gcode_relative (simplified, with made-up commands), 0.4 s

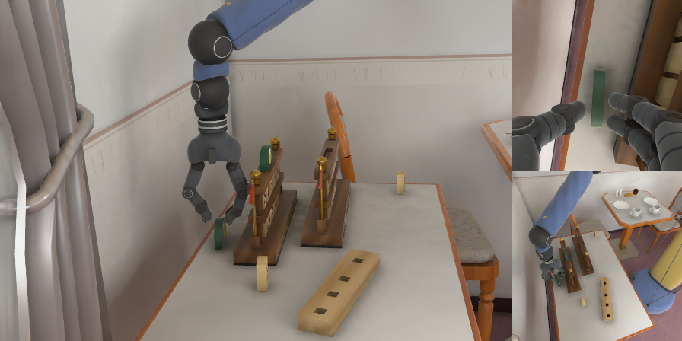R 930 -390 71, 0 -1 -100, -99 17 -1, 26, tips 0 -25 177, 15 24 178, -15 24 178. Base. Camera 979 854 541, -10 -95 -29, -99 12 -5

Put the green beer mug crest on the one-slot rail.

G91 G1 X-0.4 Y-0.4 Z-20.5
